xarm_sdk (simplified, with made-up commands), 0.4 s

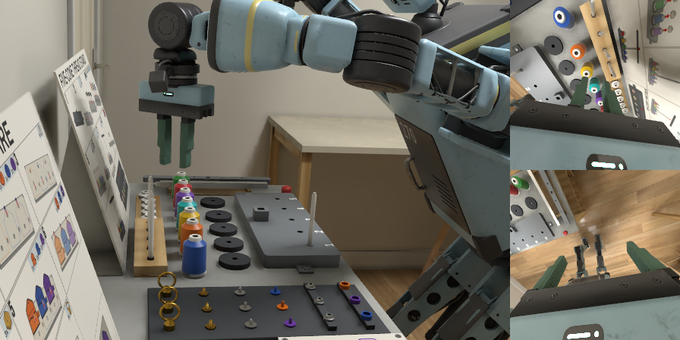R 406 -148 336, 0 0 -100, 0 -100 0, 110. L 621 330 146, -1 -1 -100, 88 -48 -1, 26. Base. Camera 573 1288 383, -8 -96 -25, -100 7 7
right.set_servo_cartesian([406.1, -148.0, 336.0, -180.0, 0.0, -0.1])
right.set_gripper_position(850)
left.set_servo_cartesian([620.9, 330.0, 146.1, -179.6, 0.7, 61.6])
left.set_gripper_position(203)
base.move(0.0, 0.0, 0.0)

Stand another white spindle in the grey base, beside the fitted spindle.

right.set_servo_cartesian([406.0, -148.1, 336.0, -179.9, 0.0, -0.1])
left.set_servo_cartesian([660.1, 322.4, 145.5, -179.9, 0.3, 61.6])
base.move(0.0, -0.2, 0.0)
